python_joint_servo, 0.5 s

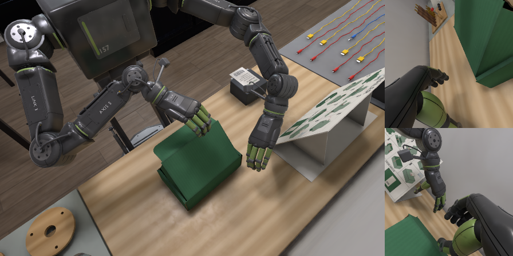R joints 58 22 -69 121 18 -80 57, 460 47 241, 29 16 -94, 84 43 33, 37, tips 15 21 124, 21 73 125, 4 73 125, -12 73 121, -27 75 109. L joints 65 37 -69 67 96 -55 -63, 603 177 125, 21 3 -98, -22 98 -2, 96, tips 15 10 124, 21 -104 125, 4 -104 125, -13 -104 122, -28 -101 104. Torso joints 452. Base. Camera 819 -171 807, -52 28 -81, 60 80 -10
right.servo_j([1.004, 0.382, -1.209, 2.115, 0.321, -1.393, 1.001])
right.gripper.move(0.037)
right.move_thumb(0.015, 0.021, 0.124)
right.move_index(0.021, 0.073, 0.125)
right.move_middle(0.004, 0.073, 0.125)
right.move_ring(-0.012, 0.073, 0.121)
right.move_little(-0.027, 0.075, 0.109)
left.servo_j([1.127, 0.639, -1.205, 1.172, 1.667, -0.968, -1.097])
left.gripper.move(0.096)
left.move_thumb(0.015, 0.010, 0.124)
left.move_index(0.021, -0.104, 0.125)
left.move_middle(0.004, -0.104, 0.125)
left.move_ring(-0.013, -0.104, 0.122)
left.move_little(-0.028, -0.101, 0.104)
torso.move(0.452)
base.move(0.000, 0.000, 0.000)

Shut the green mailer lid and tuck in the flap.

right.servo_j([0.841, 0.427, -1.321, 2.186, 0.044, -1.328, 1.081])
right.move_ring(-0.012, 0.072, 0.121)
left.servo_j([1.124, 0.588, -1.210, 1.156, 1.663, -0.977, -1.121])
left.move_index(0.021, -0.104, 0.124)
left.move_middle(0.004, -0.105, 0.125)
left.move_ring(-0.013, -0.105, 0.122)
left.move_little(-0.028, -0.103, 0.103)
